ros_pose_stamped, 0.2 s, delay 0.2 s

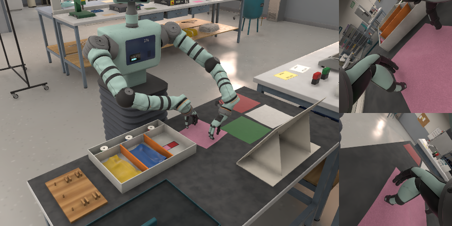R 365 110 20, -1 0 -100, -12 99 0, 40, tips 13 13 104, 17 66 105, 4 66 105. L 521 131 23, 0 -1 -100, -13 99 -1, 40, tips 13 -13 104, 18 -65 105, 3 -65 106. Base. Camera 1305 -835 856, -66 56 -50, 65 76 0
right_pose: {position: {x: 0.3648, y: 0.1101, z: 0.0195}, orientation: {x: 0.062, y: -0.998, z: 0.000, w: 0.003}}
right_gripper: {position: 0.0398}
right_thumb: {thumb_x: 0.0127, thumb_y: 0.0134, thumb_z: 0.1043}
right_index: {index_x: 0.0174, index_y: 0.0657, index_z: 0.1051}
right_middle: {middle_x: 0.0038, middle_y: 0.0659, middle_z: 0.1054}
left_pose: {position: {x: 0.5212, y: 0.1309, z: 0.0235}, orientation: {x: 0.065, y: -0.998, z: 0.003, w: 0.001}}
left_gripper: {position: 0.0396}
left_thumb: {thumb_x: 0.0126, thumb_y: -0.0131, thumb_z: 0.1042}
left_index: {index_x: 0.0177, index_y: -0.0653, index_z: 0.1054}
left_middle: {middle_x: 0.0034, middle_y: -0.0653, middle_z: 0.1055}
base: {forward: 0.0000, left: 0.0000, turn_left: 0.000}

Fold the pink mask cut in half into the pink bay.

right_pose: {position: {x: 0.3675, y: 0.1112, z: 0.0145}, orientation: {x: 0.065, y: -0.998, z: 0.000, w: 0.003}}
right_gripper: {position: 0.0397}
right_thumb: {thumb_x: 0.0129, thumb_y: 0.0132, thumb_z: 0.1042}
right_index: {index_x: 0.0174, index_y: 0.0656, index_z: 0.1051}
right_middle: {middle_x: 0.0035, middle_y: 0.0662, middle_z: 0.1060}
left_pose: {position: {x: 0.5209, y: 0.1311, z: 0.0161}, orientation: {x: 0.065, y: -0.998, z: 0.002, w: 0.001}}
left_thumb: {thumb_x: 0.0127, thumb_y: -0.0127, thumb_z: 0.1050}
left_index: {index_x: 0.0176, index_y: -0.0652, index_z: 0.1060}
left_middle: {middle_x: 0.0034, middle_y: -0.0654, middle_z: 0.1055}
base: {forward: 0.0000, left: 0.0001, turn_left: 0.000}
